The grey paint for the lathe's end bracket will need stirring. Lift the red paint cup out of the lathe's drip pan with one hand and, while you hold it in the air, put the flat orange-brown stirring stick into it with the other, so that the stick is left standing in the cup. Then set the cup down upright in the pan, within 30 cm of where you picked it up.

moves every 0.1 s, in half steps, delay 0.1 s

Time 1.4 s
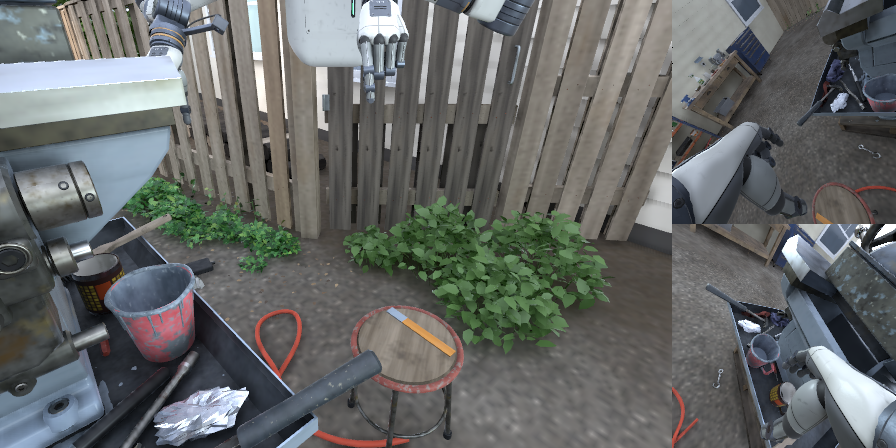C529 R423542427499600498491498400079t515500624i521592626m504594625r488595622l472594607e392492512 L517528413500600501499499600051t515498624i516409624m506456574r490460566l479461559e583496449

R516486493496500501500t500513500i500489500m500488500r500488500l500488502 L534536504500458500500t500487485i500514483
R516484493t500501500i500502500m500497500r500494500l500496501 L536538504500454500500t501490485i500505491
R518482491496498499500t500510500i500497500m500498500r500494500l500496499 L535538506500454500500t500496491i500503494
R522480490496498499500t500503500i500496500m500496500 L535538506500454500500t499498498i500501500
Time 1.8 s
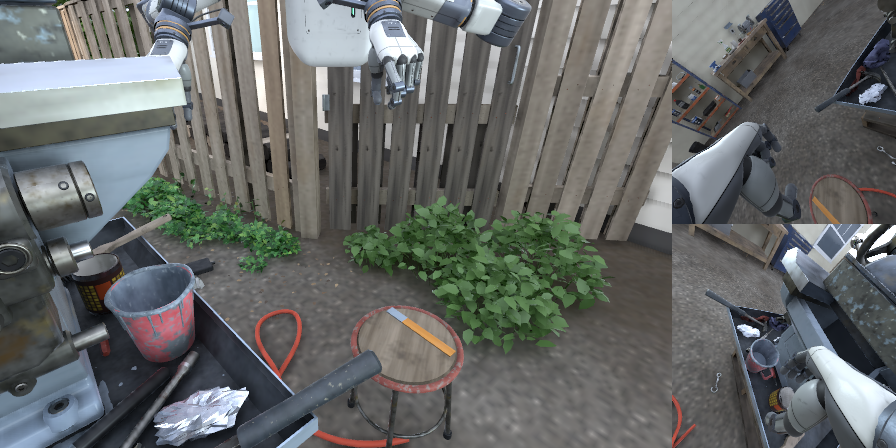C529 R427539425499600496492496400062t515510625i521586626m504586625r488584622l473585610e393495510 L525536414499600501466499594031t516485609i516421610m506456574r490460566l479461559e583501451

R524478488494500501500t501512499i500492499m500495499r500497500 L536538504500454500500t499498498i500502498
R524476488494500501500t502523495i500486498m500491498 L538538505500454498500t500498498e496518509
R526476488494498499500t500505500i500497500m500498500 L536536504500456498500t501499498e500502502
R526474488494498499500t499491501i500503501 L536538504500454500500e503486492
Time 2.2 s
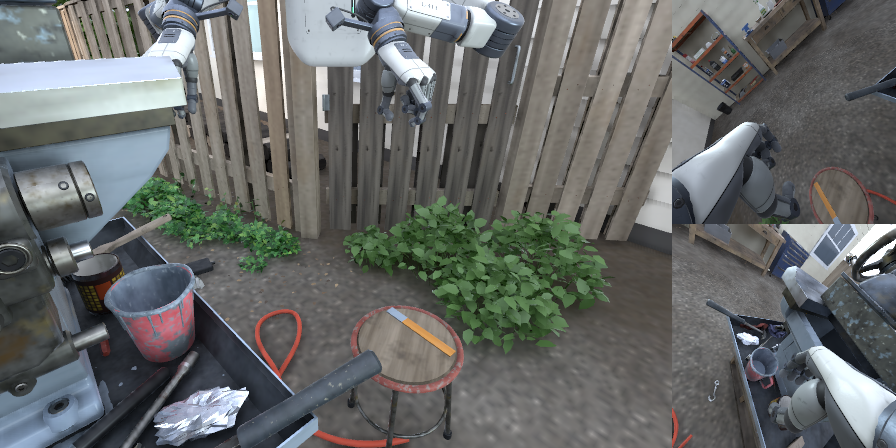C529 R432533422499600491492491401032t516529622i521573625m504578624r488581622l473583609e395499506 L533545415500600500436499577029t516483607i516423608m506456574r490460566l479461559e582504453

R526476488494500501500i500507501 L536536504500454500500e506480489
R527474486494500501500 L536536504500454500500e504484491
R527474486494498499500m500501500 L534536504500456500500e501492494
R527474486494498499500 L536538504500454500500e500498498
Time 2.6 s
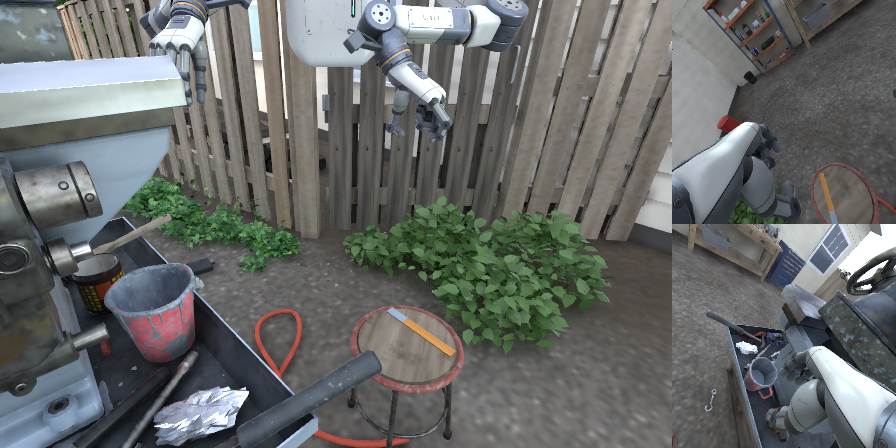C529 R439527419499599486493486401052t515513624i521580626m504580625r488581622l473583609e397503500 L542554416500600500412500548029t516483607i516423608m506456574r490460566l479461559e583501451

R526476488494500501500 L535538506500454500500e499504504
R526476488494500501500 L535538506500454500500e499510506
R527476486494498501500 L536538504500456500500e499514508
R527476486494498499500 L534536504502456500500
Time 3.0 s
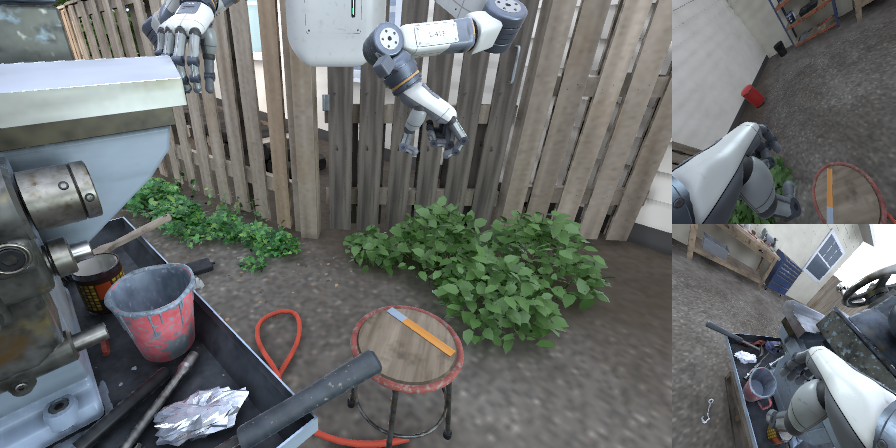C529 R444523416498598482494482402052t515513624i521580626m504580625r488581622l473583609e401506493 L549561417500600500402500519029t516483607i516423608m506456574r490460566l479461559e582503453

R526474488494500499500 L535538506502454500500
R524476488494500501500 L535538506500454500500
R522478488494500501500 L536538504500456500500
R522480490496498499500 L536538504500454500500
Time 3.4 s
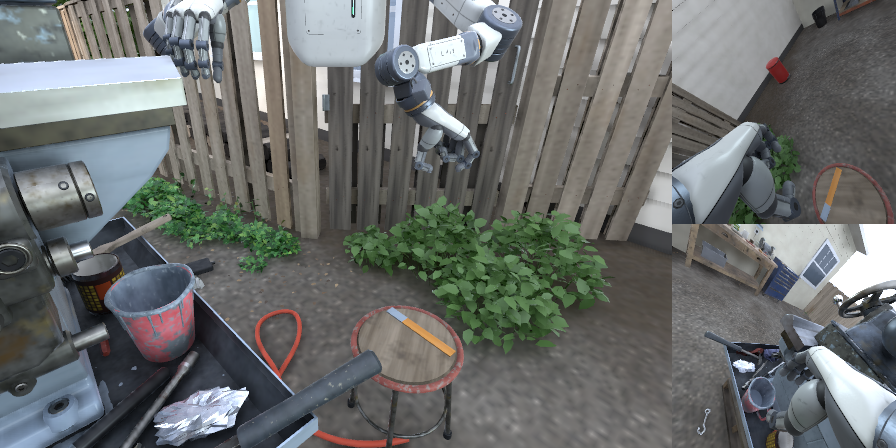C529 R449517414498597478494478403052t515513624i521580626m504580625r488581622l473583609e404508486 L557569418500600500401500484029t516483607i516423608m506456574r490460566l479461559e582507455

R520482491496498499500 L535536506500456500500
R518484493 L535538506500454500500
R513486494496500501500 L536536504500456500500e495506503
R511490494 L534534504500460500500
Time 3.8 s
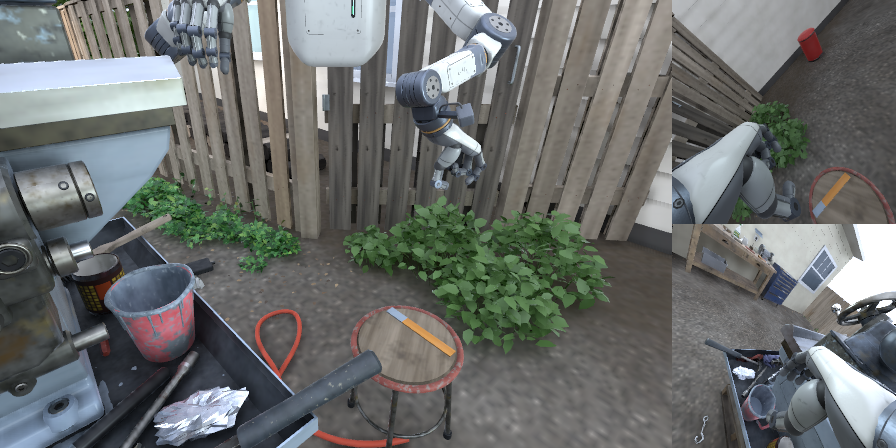C529 R453514412498597475494475403052t515513624i521580626m504580625r488581622l473583609e407508482 L564577419500600501412500452029t516483607i516423608m506456574r490460566l479461559e580510457

R509492495498500500500 L526526503498468500500
R507494497 L518520503500476500500
R504494499 L510510502500486500500
R502498498
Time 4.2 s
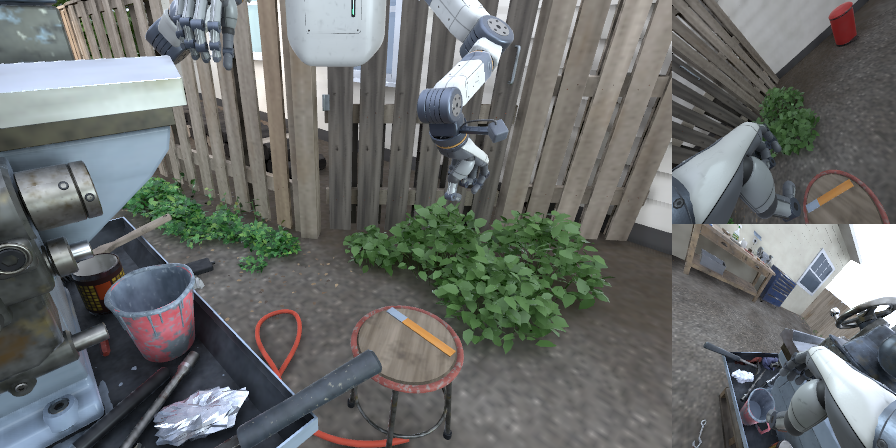C529 R454512411498597474494474404052t515513624i521580626m504580625r488581622l473583609e408508480 L569582420500600500423500437029t516483607i516423608m506456574r490460566l479461559e580511457

hold
L500500500
hold
R500502500 L500502500
R500506500e498506502 L500506500e500506498
R500514500e498514500 L500514500e502514498
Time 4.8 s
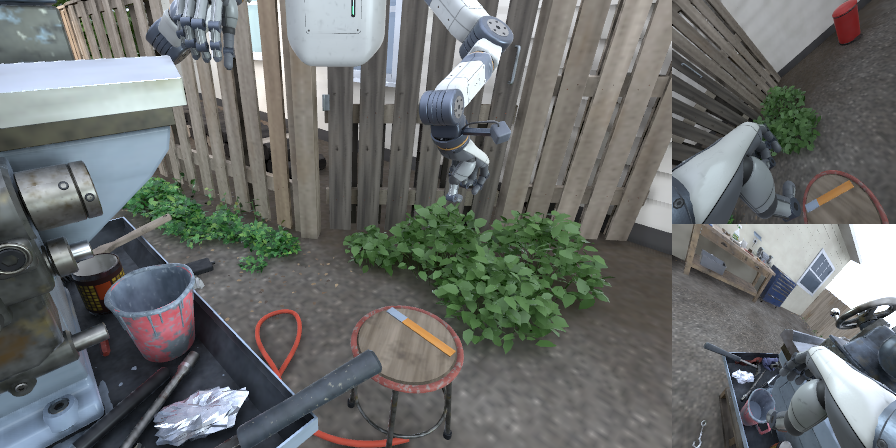C529 R454513411499597474494474404052t515513624i521580626m504580625r488581622l473583609e408509480 L569583420500600500423500436029t516483607i516423608m506456574r490460566l479461559e580511457

R500520500e498522500 L500520500e502522500
R500526500e500528500 L500526500e500528500
R500532500e500534500 L500534500e500534500
R500540500e500540502 L500542500e500540500
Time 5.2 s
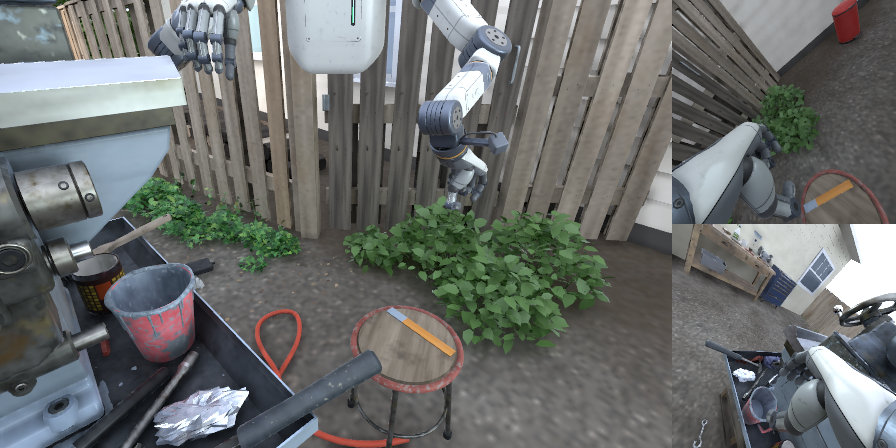C529 R454519411499597474494474404052t515513625i521580626m504580625r488581622l473583609e408515480 L569588420500600500423500436029t516483607i516423608m506456574r490460566l479461559e580517457

R500546500e499542504 L500546500e498542500
R500550500e499544508 L500550500e496542499
R500546500e499542504 L500544500e498542500
R500542500e500540502 L500540500e500540500
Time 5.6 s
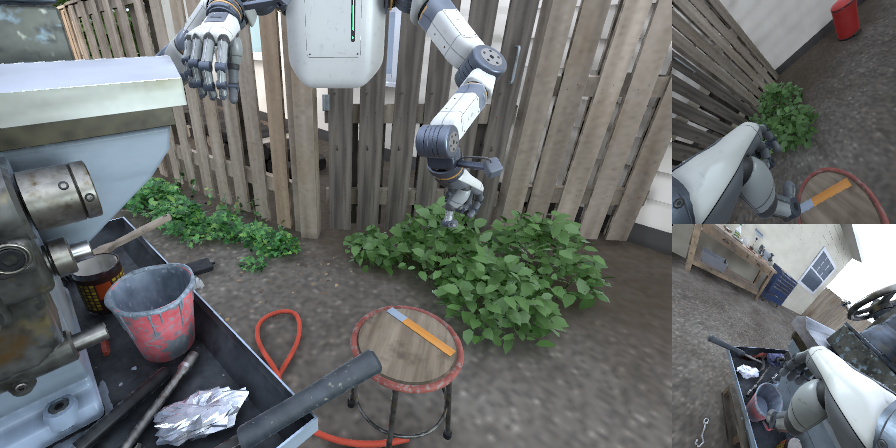C529 R454529411499597474494474404052t515513624i521580626m504580625r488581622l473583609e408524481 L569599420500600500423500437029t516483607i516423608m506456574r490460566l479461559e579526457

R500540500e500540502 L500540500e500540500
R500540500e500540502 L500540500e500540500
R500536500e500538500 L500536500e502538500
R500538500e500538500 L500538500e500538500
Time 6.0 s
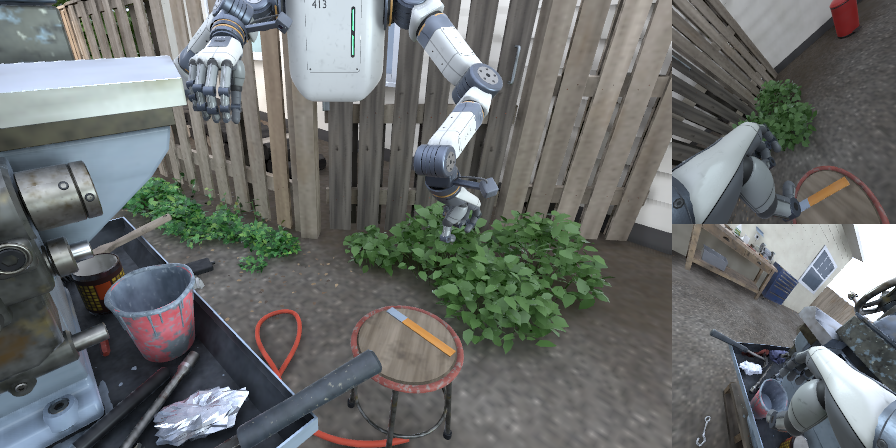C529 R454537411498597474494474404052t515513624i521580626m504580625r488581622l473583609e408532481 L569607420500600500423500437029t516483607i516423608m506456574r490460566l479461559e579535457

R500538500e500540500 L500538500e500538500
R500536500e500538500 L500536500e502538500
R500536500e498538500 L500536500e502538500
R500536500e498538500 L500538500e502538500
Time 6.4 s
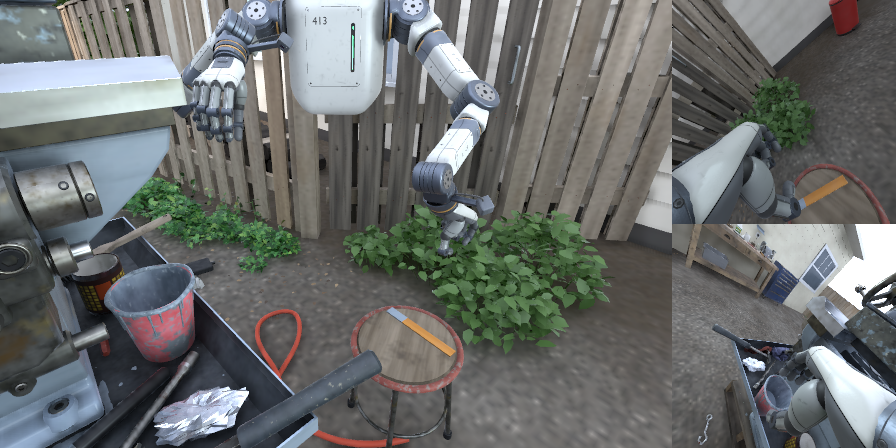C529 R454546411499597474494474404052t515513625i521580626m504580625r488581622l473583609e408541481 L569615420500600500423500437029t516483607i516423608m506456574r490460566l479461559e579543457

R500542500e500542502 L500542500e500540500
R500542500e500542502 L500542500e500542500
R500540500e500540500 L500540500e500540500
R500540500e500540500 L500540500e500540500
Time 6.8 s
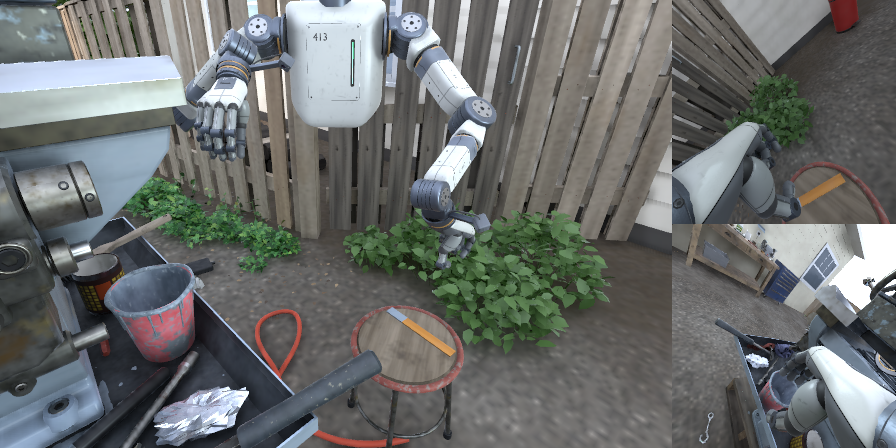C529 R454554411499597474494474404052t515513624i521580626m504580625r488581622l473583609e408550481 L569624420500600500423500436029t516483607i516423608m506456574r490460566l479461559e579552457

R500540500e500540500 L500540500e500540500
R500538500e500540500 L500538500e500540500
R500538500e500540500 L500538500e500540500
R500538500e500538500 L500538500e500538500
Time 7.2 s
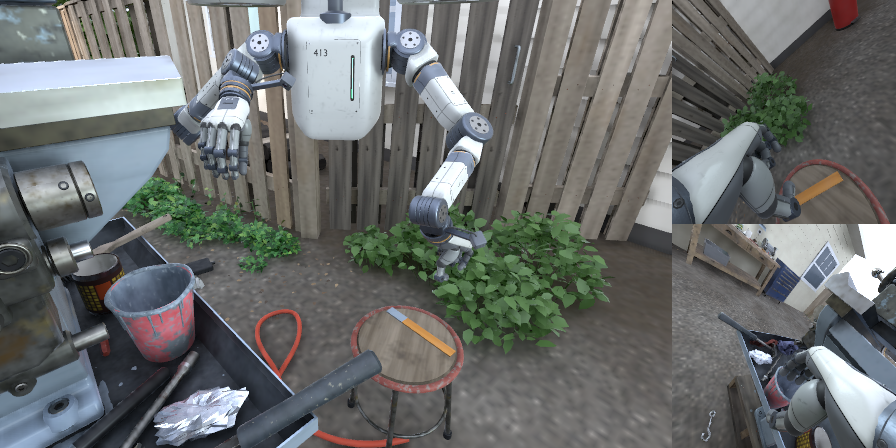C529 R454563411499597474494474404052t515513625i521580626m504580625r488581622l473583609e408558481 L569633420500600500423500436029t516483607i516423608m506456574r490460566l479461559e579561457

R500540500e498538502 L500540500e500538500
R500540500e498538502 L500540500e500538500
R500538500e500540500 L500538500e500538500
R500536500e500538500 L500536500e500538500
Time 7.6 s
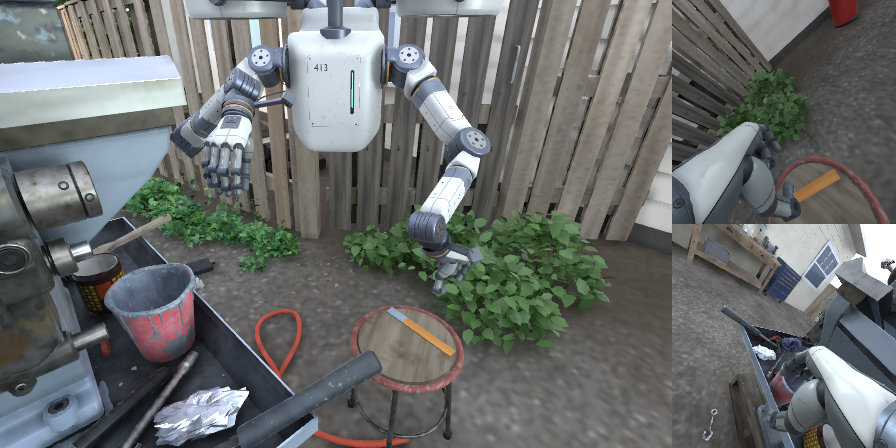C529 R454572411499597474494474404052t515513624i521580626m504580625r488581622l473583609e408567481 L569641420500600500423500437029t516483607i516423608m506456574r490460566l479461559e579569457

R500538500e500538500 L500536500e500538500
R500538500e500538500 L500538500e500538500
R500536500e500538500 L500536500e502538500
R500536500e500538498 L500536500e502538498
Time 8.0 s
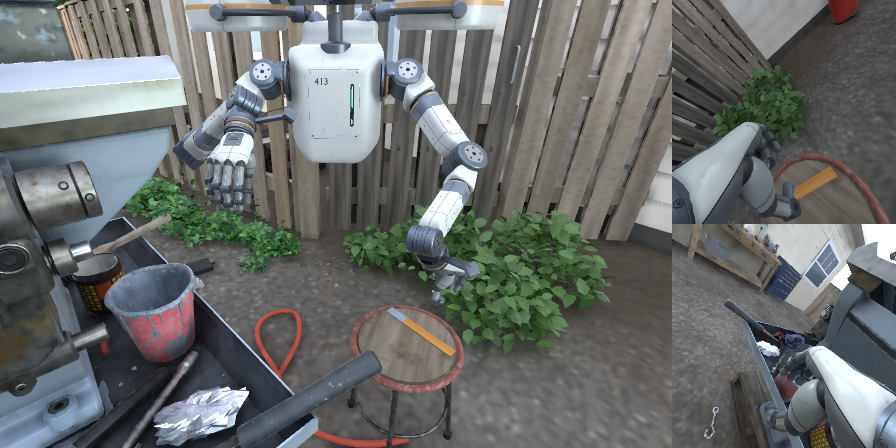C529 R454581411499597474494474404052t515513624i521580626m504580625r488581622l473583609e408575481 L569650420500600500423500437029t516483607i516423608m506456574r490460566l479461559e579577457

R500540500e500540500 L500540500e500540500
R500538500e500540500 L500540500e500540500
R500542500e500540502 L500542500e500540500
R500540500e500540500 L500540500e500540500
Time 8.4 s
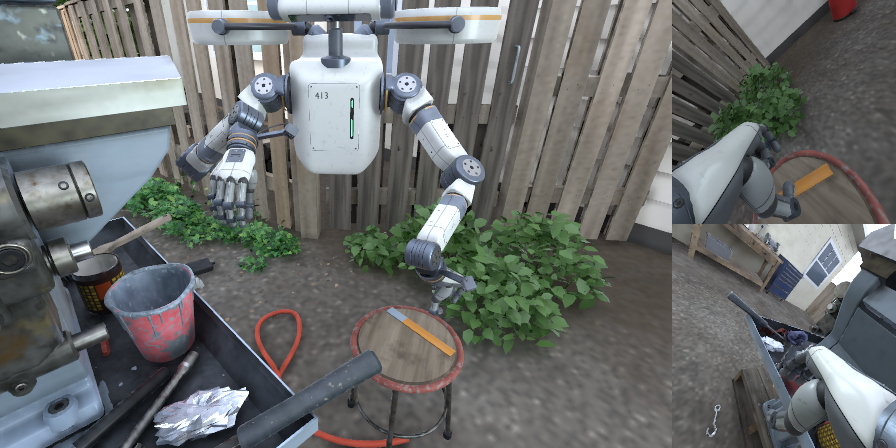C529 R454588411499597474494474404052t515513624i521580626m504580625r488581622l473583609e408583481 L569658420500600500423500436029t516483607i516423608m506456574r490460566l479461559e579586457

R500540500e500540500 L500538500e500540500
R500538500e500540500 L500538500e500540500
R500536500e500538500 L500536500e502538500
R500538500e500538500 L500538500e500538500
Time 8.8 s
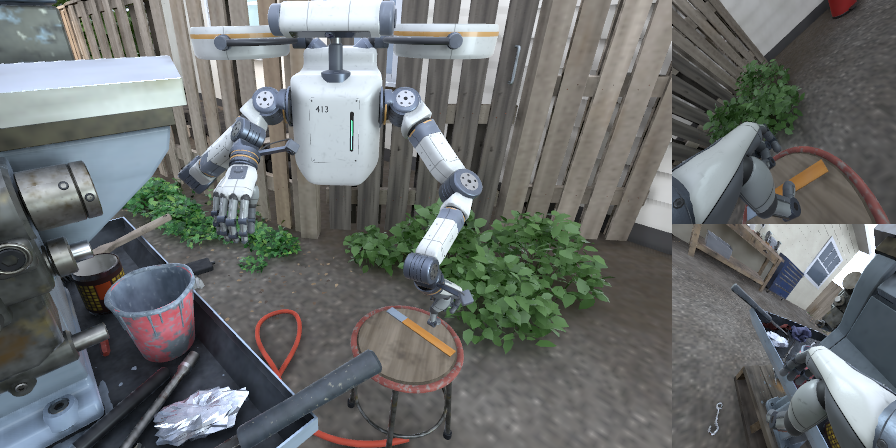C529 R454597411499597474494474404052t515513624i521580626m504580625r488581622l473583609e408592481 L569666420500600500423500437029t516483607i516423608m506456574r490460566l479461559e579594457

R500538500e500540500 L500540500e500540500
R500536500e498538498 L500538500e502538498
R500532500e499538494 L500532500e504538499
R500526500e501532494 L500524500e506532501
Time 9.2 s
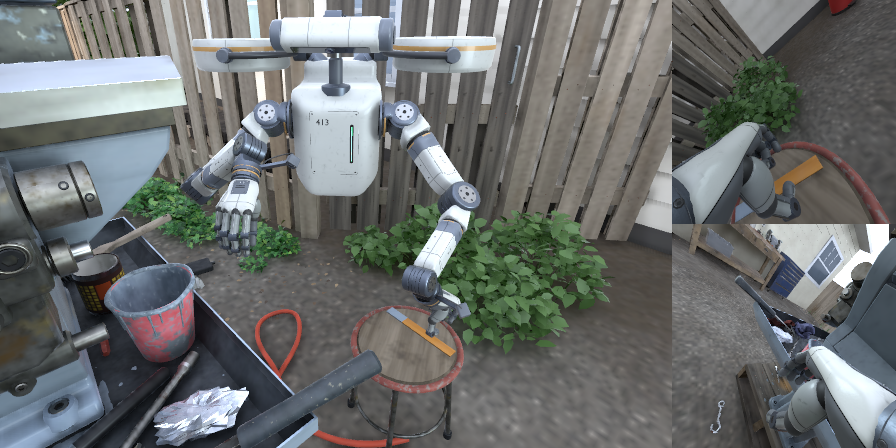C529 R454605411498597474494474404052t515513624i521580626m504580625r488581622l473583609e408600480 L569674420500600500423500437029t516483607i516423608m506456574r490460566l479461559e579603457

R502518500e500522498 L500518500e502522500
R502512500e500512500 L500512500e500512500
Re500506500
hold
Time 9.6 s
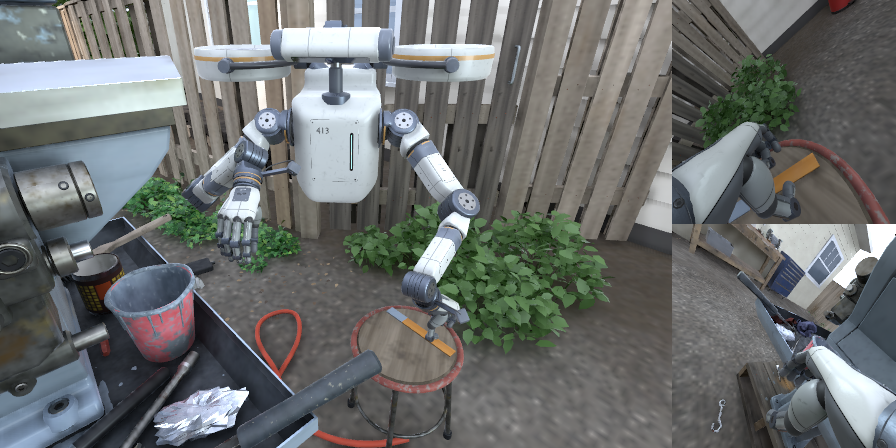C529 R454607411498597474494474404052t515513624i521580626m504580625r488581622l473583609e408603480 L569677420500600500423500436029t516483607i516423608m506456574r490460566l479461559e580606457

hold
R487488494496500499500
R472472485492498501500 L500502500
R459456479490498500500
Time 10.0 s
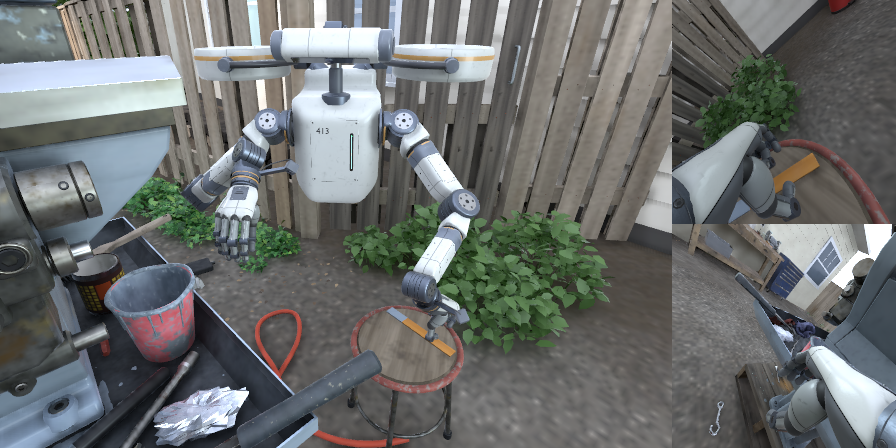C529 R452604409499596471495471404052t515513625i521580626m504580625r488581622l473583609e407602480 L569677420500600500423500436029t516483607i516423608m506456574r490460566l479461559e580606457

R450444473488498500500
R444438470488498500500
R441436467486498501500
R438438461484498501500
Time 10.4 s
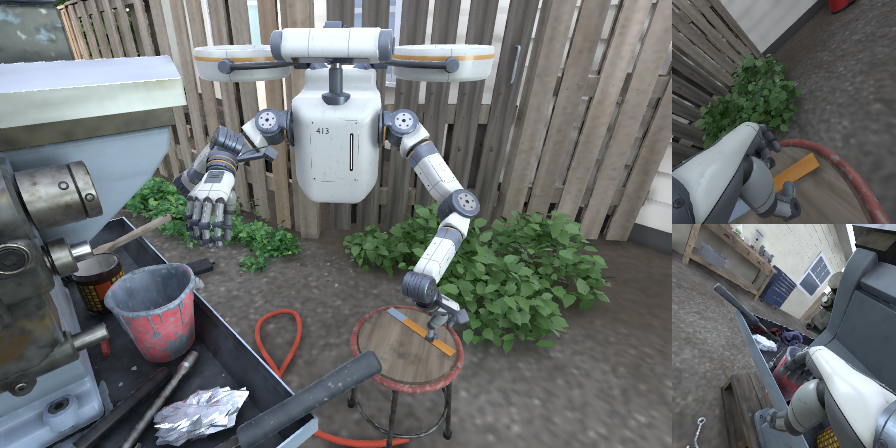C529 R440591403499593463497463407052t515513625i521580626m504580625r488581622l473583609e402596482 L569677420500600500423500436029t516483607i516423608m506456574r490460566l479461559e580606457

R439448453484500501500
R453478443484500499500
R468506439486498500500
R482520450490498500500
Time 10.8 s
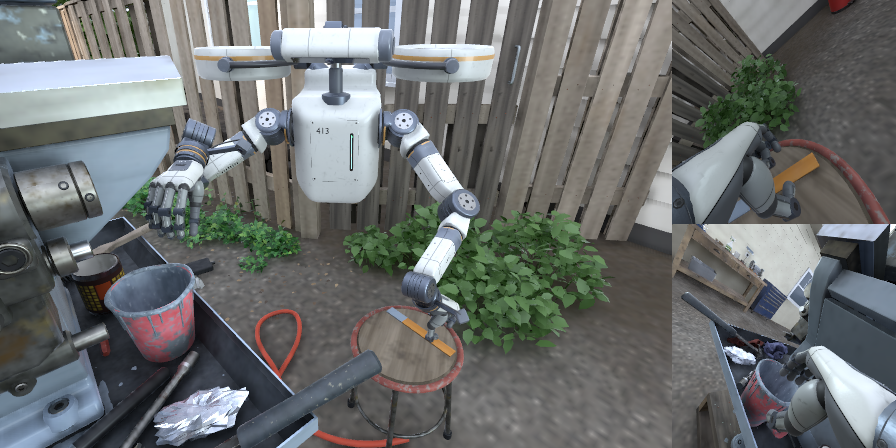C529 R430585391499588453498453412052t515513625i521580626m504580625r488581622l473583609e401595482 L569677420500600500423500436029t516483607i516423608m506456574r490460566l479461559e580606457

R490516464492500501500
R497510483
hold
R500502500
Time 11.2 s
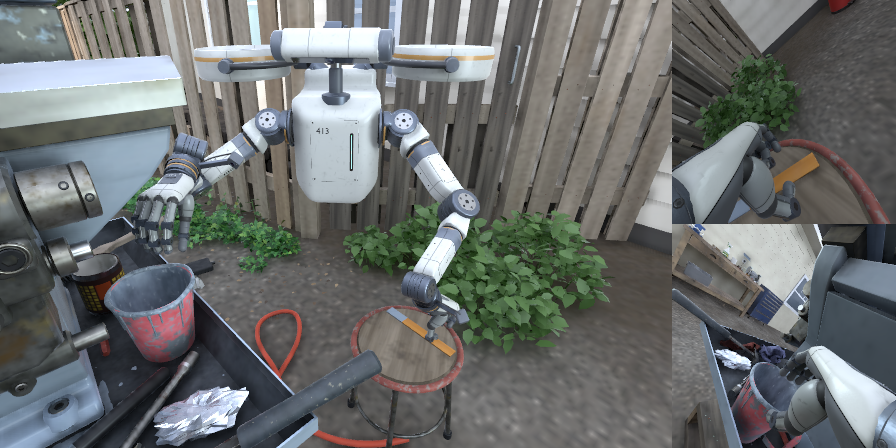C529 R428587386499586450498450414052t515513625i521580626m504580625r488581622l473583609e403596481 L569677420500600500423500436029t516483607i516423608m506456574r490460566l479461559e580606457

hold
L500504500
L502518498
L504536499500498500500
L506542499
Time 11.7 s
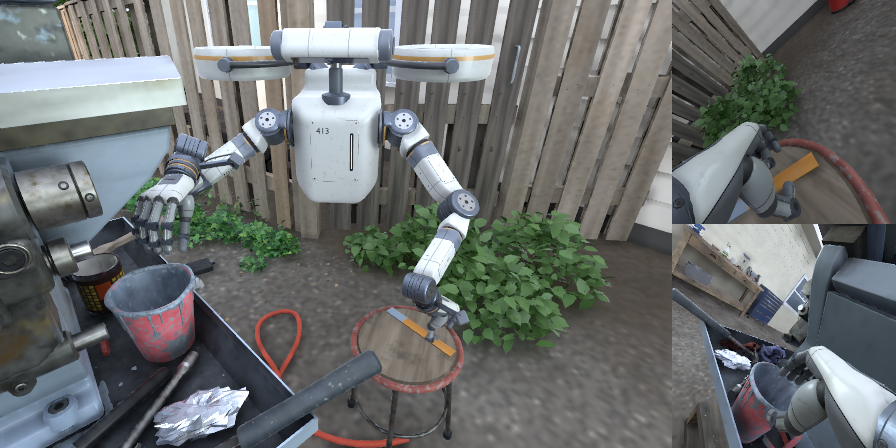C529 R428587386499586450498450414052t515513625i521580626m504580625r488581622l473583609e403596481 L569681419500600500423500436029t516483607i516423608m506456574r490460566l479461559e578607457

L504540499
L502530498
L500524500
L500518500
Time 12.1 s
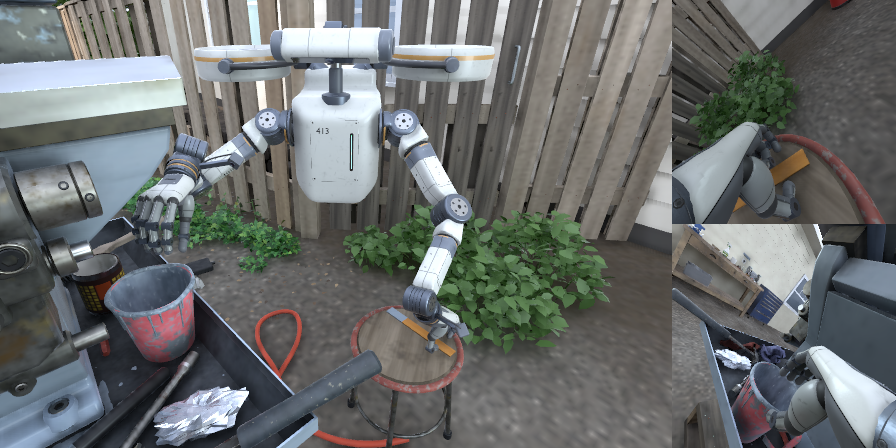C529 R428587386499586450498450414052t515513625i521580626m504580625r488581622l473583609e403596481 L570688419500600500423500436029t516483607i516423608m506456574r490460566l479461559e574609457

L500516500
hold
Li500499500
hold
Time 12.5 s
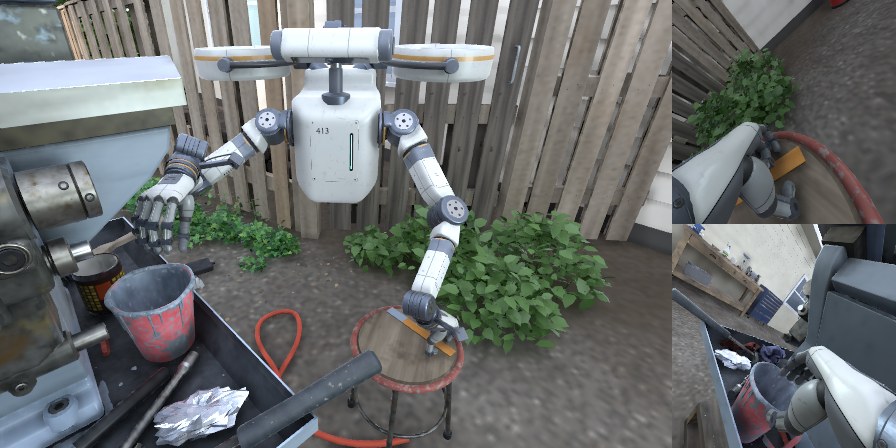C529 R428587386499586450498450414052t515513625i521580626m504580625r488581622l473583609e403596481 L570689419500600499423500436029t516483607i516423607m506456574r490460566l479461559e573610457

hold
Lt501495500i501504501
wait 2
Lt500497500i500505501
hold
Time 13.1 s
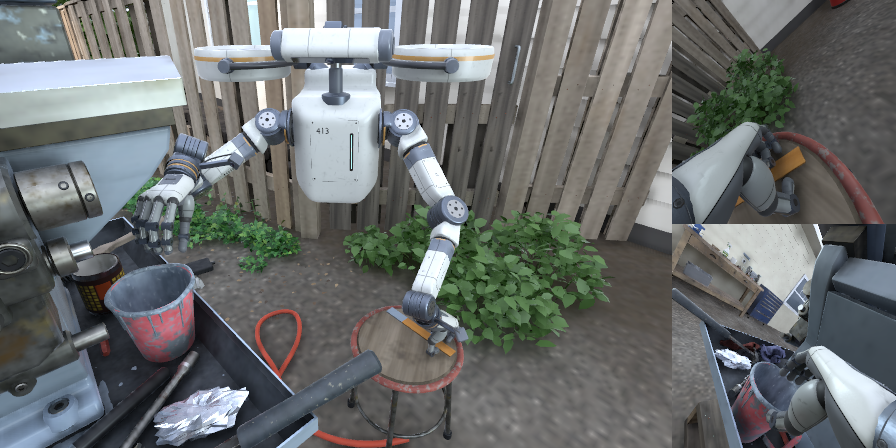C529 R428587386499586450498450414052t515513625i521580626m504580625r488581622l473583609e403597481 L570689419500600500423500436022t517479606i517427607m506456574r490460566l479461559e573610457

Li500504501
Lt500499500i500504501
L498504500t501497500i501504501
Lt501497500i501504501
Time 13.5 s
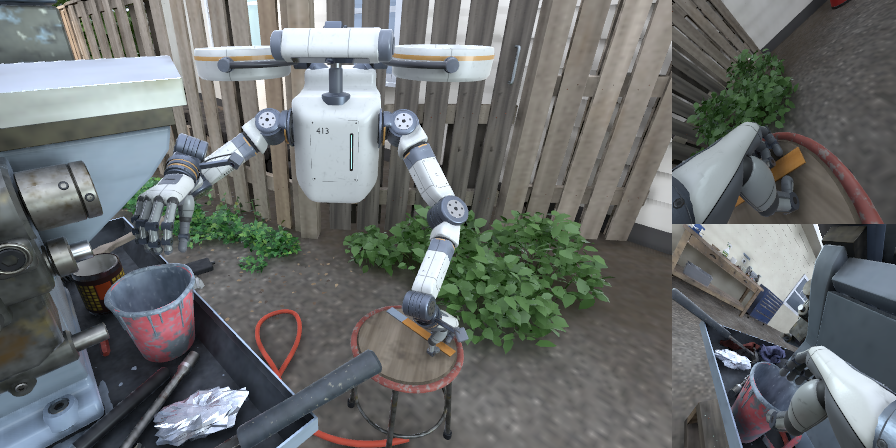C529 R428587386499586450498450414052t515513625i521580626m504580625r488581622l473583609e403596481 L570689419500600500423500436017t517476606i517433607m506456574r490460566l479461559e573610457

Lt501496500i501504501
Li500504501
Lt500497500i500504501
Lt500501500i499500500
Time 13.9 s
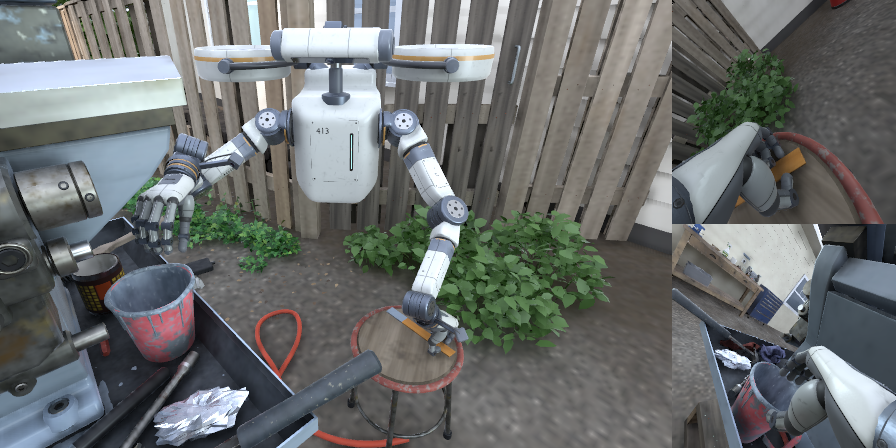C529 R428587386499586450498450414052t515513625i521580626m504580625r488581622l473583609e403596481 L570689419500600500423500436013t517474606i518436607m506456574r490460566l479461559e573610457

Lt500498499i500502499m500500499r500500498l500499499
Lt500497499i500503499m500500497r500500497l500499498
Ll500500497
Lt501497499i501505499m500500497r500500497l500500497
Lt501496498m500500497r500500497
Li501506498m500500497r500500497l501499498
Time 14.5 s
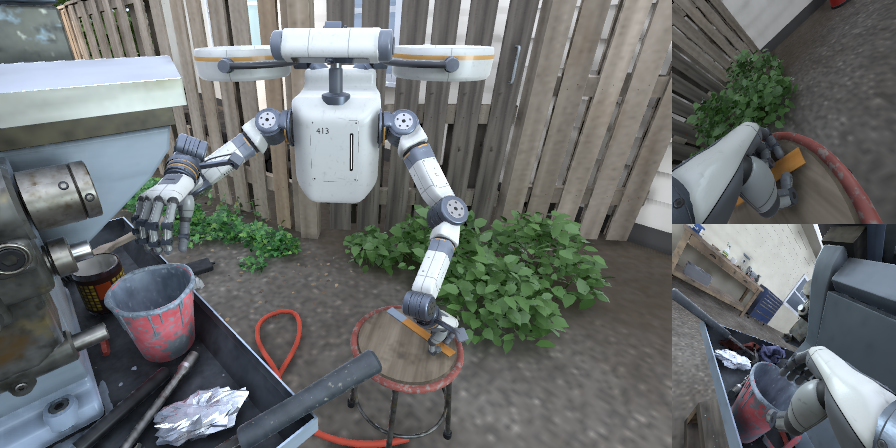C529 R428587386499586450498450414052t515513625i521580626m504580625r488581622l473583609e403596481 L570689419500600500423500436012t517472606i518435607m506456570r490460562l479461556e573610457

R500508498t500505500i500495500m500495500r500495500l500494500 L500496502
R499522494 L500482502t500495498i501507498m500500497r500500497l501499498
R498534489t500505500i500495500m500495500r500495500l500494500 L500470500
R497540491t500504500i500494500m500495500r500495500l500494500 L500464498i501507497m500500497r500499497l500500498
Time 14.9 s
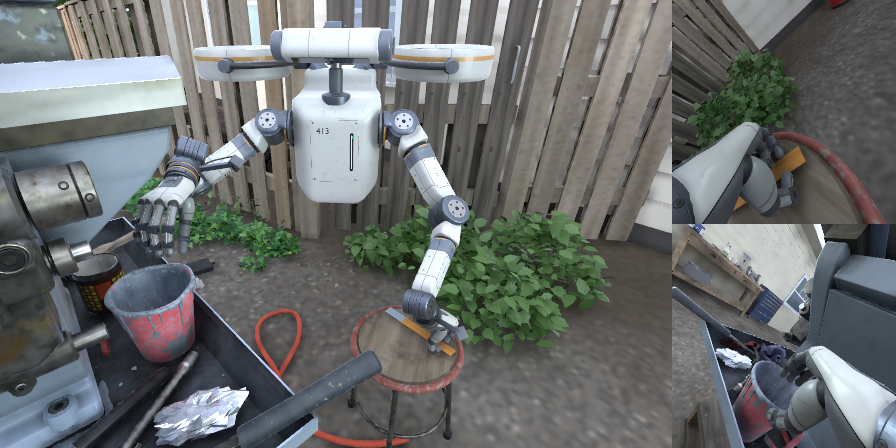C529 R428590385499586450498450414044t515517625i521576626m504576625r488577622l473578609e403598482 L570687419500600500423500436011t518472607i518436608m506456567r490460560l479460554e575609457

R501542494t500504500i500494500m500495500r500495500l500494500 L497454493498502500500
R500538498t500504500i500494500m500495500r500495500l500494500 L492440486491506503500m500500497l500499498
R500536500t500505500i500494500m500495500r500494500l500495500 L485426479483512505500e540470503
R500530500t500505500i500494500m500495500r500495500l500495500 L481416470477516506500m500499498r500499499l500499499e542466503
